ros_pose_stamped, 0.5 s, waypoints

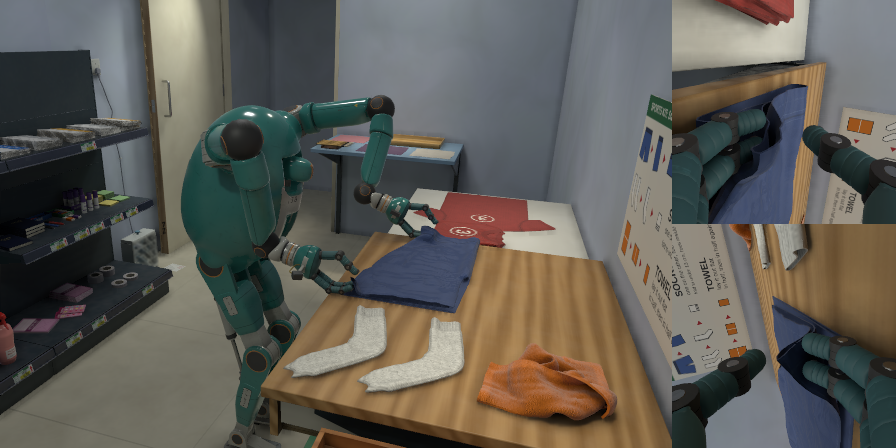R 437 -398 906, 97 -1 -25, -25 11 -96, 27, tips 0 -22 145, 12 21 146, -12 22 146. L 579 50 910, 93 1 -38, 38 0 93, 27, tips 0 23 145, 12 -21 146, -12 -21 147. Base. Camera 739 -1594 1476, -26 91 -33, 96 28 3
right_pose: {position: {x: 0.4372, y: -0.3976, z: 0.9064}, orientation: {x: -0.527, y: 0.589, z: -0.412, w: 0.453}}
right_gripper: {position: 0.0267}
right_thumb: {thumb_x: 0.0000, thumb_y: -0.0223, thumb_z: 0.1455}
right_index: {index_x: 0.0115, index_y: 0.0214, index_z: 0.1464}
right_middle: {middle_x: -0.0115, middle_y: 0.0217, middle_z: 0.1465}
left_pose: {position: {x: 0.5788, y: 0.0498, z: 0.9103}, orientation: {x: 0.585, y: 0.588, z: 0.398, w: 0.392}}
left_gripper: {position: 0.0269}
left_thumb: {thumb_x: 0.0000, thumb_y: 0.0226, thumb_z: 0.1451}
left_index: {index_x: 0.0115, index_y: -0.0214, index_z: 0.1461}
left_middle: {middle_x: -0.0115, middle_y: -0.0214, middle_z: 0.1466}
base: {forward: 0.0000, left: 0.0000, turn_left: 0.000}

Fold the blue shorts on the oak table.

right_pose: {position: {x: 0.3959, y: -0.4019, z: 0.9039}, orientation: {x: -0.524, y: 0.591, z: -0.412, w: 0.455}}
right_gripper: {position: 0.0314}
right_thumb: {thumb_x: 0.0000, thumb_y: -0.0220, thumb_z: 0.1456}
right_index: {index_x: 0.0115, index_y: 0.0302, index_z: 0.1477}
right_middle: {middle_x: -0.0115, middle_y: 0.0221, middle_z: 0.1469}
left_pose: {position: {x: 0.5382, y: 0.0547, z: 0.9154}, orientation: {x: 0.585, y: 0.587, z: 0.399, w: 0.392}}
left_gripper: {position: 0.0268}
left_thumb: {thumb_x: 0.0000, thumb_y: 0.0222, thumb_z: 0.1449}
left_index: {index_x: 0.0115, index_y: -0.0225, index_z: 0.1466}
left_middle: {middle_x: -0.0115, middle_y: -0.0219, middle_z: 0.1462}
base: {forward: 0.0001, left: -0.0001, turn_left: 0.000}
